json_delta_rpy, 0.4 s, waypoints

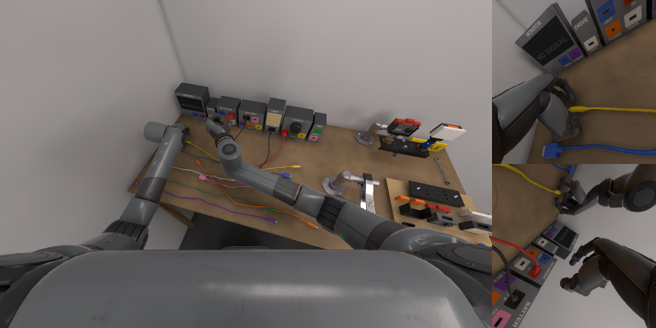R 625 92 974, 95 -30 -13, 30 95 2, 13, tips 25 25 124, 26 75 125, 6 35 77, -12 33 68. L 636 292 820, 6 -3 -100, -100 -2 -6, 11, tips 17 -27 107, 26 -66 109, 6 -44 75, -13 -41 66. Base. Head 0 58. Camera 118 0 1441, 53 0 -85, 0 -100 0

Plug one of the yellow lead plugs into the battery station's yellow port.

{"right": {"position": {"x": 0.7, "y": 0.2, "z": -0.6}, "thumb": {"thumb_x": 0.1, "thumb_y": -0.2, "thumb_z": 0.0}, "index": {"index_x": -0.1, "index_y": 0.0, "index_z": 0.0}, "middle": {"middle_x": 0.0, "middle_y": 0.1, "middle_z": -0.6}, "ring": {"ring_x": -0.2, "ring_y": -0.1, "ring_z": 0.0}}, "left": {"position": {"x": 0.2, "y": -0.1, "z": -1.3}, "rotation": {"roll": 0.0, "pitch": 0.1, "yaw": 0.0}, "grip": 0.04, "thumb": {"thumb_x": -0.1, "thumb_y": -5.0, "thumb_z": -0.1}, "index": {"index_x": -1.0, "index_y": 5.0, "index_z": 0.0}, "middle": {"middle_x": 0.0, "middle_y": 0.8, "middle_z": -0.5}, "ring": {"ring_x": -0.1, "ring_y": 0.1, "ring_z": -0.3}}}
